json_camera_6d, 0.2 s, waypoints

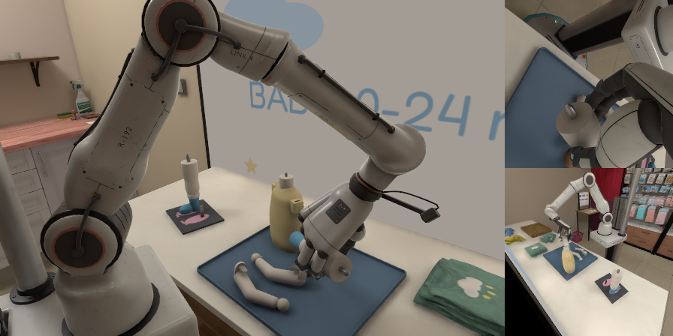R 173 205 744, 8 64 77, -85 44 -28, 48, tips 21 32 176, 33 102 178, 9 101 178, -14 60 79, -31 60 72. Base. Camera 618, -6 -93 -37
{"arm": {"position": [0.173, 0.205, 0.744], "rotation": [0.517, 0.633, -0.577, -0.853, 0.442, -0.279], "gripper": 0.048, "thumb": [0.021, 0.032, 0.176], "index": [0.033, 0.102, 0.178], "middle": [0.009, 0.101, 0.178], "ring": [-0.014, 0.060, 0.079], "little": [-0.031, 0.060, 0.072]}, "base": [0.000, 0.000, 0.000]}

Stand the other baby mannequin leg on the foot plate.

{"arm": {"position": [0.170, 0.190, 0.745], "rotation": [0.661, 0.545, -0.516, -0.750, 0.507, -0.426], "gripper": 0.034, "thumb": [0.024, 0.062, 0.169], "index": [0.032, 0.086, 0.175], "middle": [0.008, 0.085, 0.173], "ring": [-0.014, 0.061, 0.079], "little": [-0.031, 0.060, 0.072]}, "base": [0.000, 0.000, 0.000]}
